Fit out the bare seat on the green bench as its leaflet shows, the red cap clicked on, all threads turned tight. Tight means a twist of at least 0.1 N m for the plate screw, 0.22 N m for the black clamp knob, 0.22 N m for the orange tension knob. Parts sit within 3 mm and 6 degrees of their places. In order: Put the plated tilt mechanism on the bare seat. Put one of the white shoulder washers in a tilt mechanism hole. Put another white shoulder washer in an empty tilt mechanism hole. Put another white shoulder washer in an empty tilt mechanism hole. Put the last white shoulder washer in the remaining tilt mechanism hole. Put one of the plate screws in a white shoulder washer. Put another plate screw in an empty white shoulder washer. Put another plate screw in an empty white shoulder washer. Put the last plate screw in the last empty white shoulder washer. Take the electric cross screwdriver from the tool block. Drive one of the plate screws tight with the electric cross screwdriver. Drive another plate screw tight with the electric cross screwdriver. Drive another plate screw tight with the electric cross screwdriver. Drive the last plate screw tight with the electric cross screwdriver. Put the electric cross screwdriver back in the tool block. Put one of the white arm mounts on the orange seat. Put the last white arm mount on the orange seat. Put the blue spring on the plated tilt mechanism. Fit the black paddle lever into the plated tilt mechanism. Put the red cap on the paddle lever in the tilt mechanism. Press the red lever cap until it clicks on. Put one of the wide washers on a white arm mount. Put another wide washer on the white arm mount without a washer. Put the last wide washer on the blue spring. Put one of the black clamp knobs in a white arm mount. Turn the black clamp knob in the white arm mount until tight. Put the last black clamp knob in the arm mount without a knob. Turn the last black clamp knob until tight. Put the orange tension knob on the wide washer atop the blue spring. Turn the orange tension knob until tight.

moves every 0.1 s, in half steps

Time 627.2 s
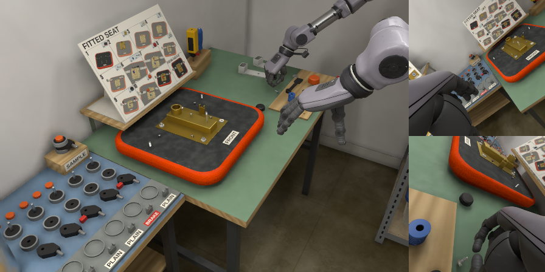C538 R569712608506600506413508451000t516537608i521553609m505544569r489541561l473538555e650613616 L553622409496600492587500451096t515512623i526395624m505394625r484394622l460398603e645613405

R417468431496500503500t500501499
R417474431496500503500t500502501i500498501m500500506r500499505l500499504
R415476431495500505500t500504501i500497501
R415482431
R413484430497500505500t500502500i500499500
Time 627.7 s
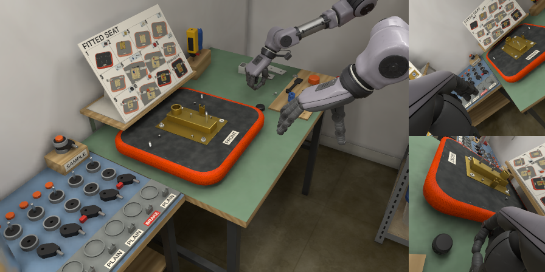C538 R546705590503600503413504451000t515540609i521551610m505543574r489540566l473537559e639623602 L553622409496600492587500451096t515512623i526395624m505394625r484394622l460398603e645613405

R419486433497500505500t501503498i500497498m500500499r500500499l500500499
R452492460496500503500i500496498m500500497r500500497l500500498
Rl500500497
Rt500502499m500500497r500500497
Rm500500497r500501498l500501498
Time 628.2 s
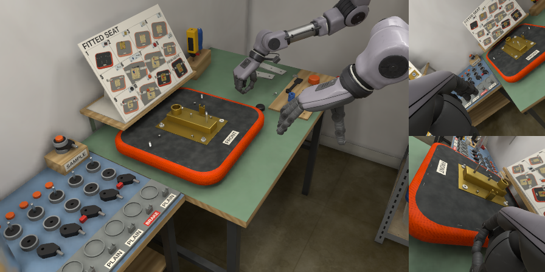C538 R535704581501600501413501451000t515540608i521550610m505544571r489540563l473537556e631627594 L553622409496600492587500451096t515512623i526395624m505394625r484394622l460398603e645613405

Rm500500497r500501498
R505502505t501502499i500498499
R521504517t500497500i500504500m500500501r500500501l500500501
R540506532t500491500i501511500m500500504r500499504l500499503
R557510549498502502500t500490501i501513500m500500505r500499505l500499504
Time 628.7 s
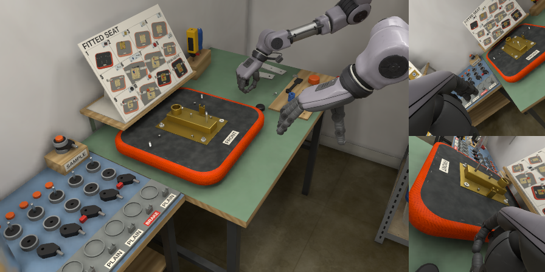C538 R539704584501600501413501451000t515537608i522554610m505543570r489541562l473538557e634626598 L553622409496600492587500451096t515512623i526395624m505394625r484394622l460398603e645613404

R571514559496502503500t500492500m500500504
R576516562
R576516562498500502500i500501500
R573516560496502503500
R571518559
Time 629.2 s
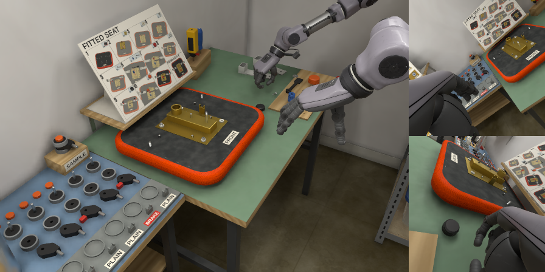C538 R559708600498600499412498452009t515529608i522564610m505543574r489540566l473537559e647616613 L553622409496600493587500451096t515512623i526395624m505394625r484394622l460398603e645613404

R562518552
R550516540498500502500
R531512527
R519510515
R507506507
